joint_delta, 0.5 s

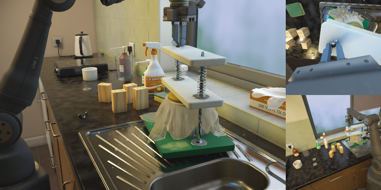R joints 33 33 45 0 102 -19, 526 -323 318, 0 0 -100, -23 -97 0, 18. Camera -342 -794 437, 77 56 -30, 58 -81 -2

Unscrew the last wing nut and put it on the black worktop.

R500501498500502097494
